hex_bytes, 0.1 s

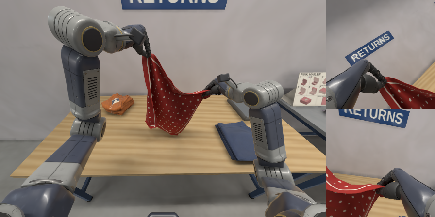R 200 288 448, -43 80 41, 25 -34 91, 0, tips 15 44 125, 25 50 126, 6 49 125, -10 43 56, -22 41 51. L -60 108 451, 28 76 59, -26 65 -71, 0, tips 13 -41 124, 23 -43 123, 9 -53 126, -10 -43 56, -22 -42 51. Base. Head 0 40. Camera 1464, 0 65 76, 100 0 0

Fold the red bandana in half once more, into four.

8128197A87E27B7797FFF8008008008008008008008008008008008008008008007C58408187E07F17D6FFF800800800800800800800800800800800800800800800800800800800800
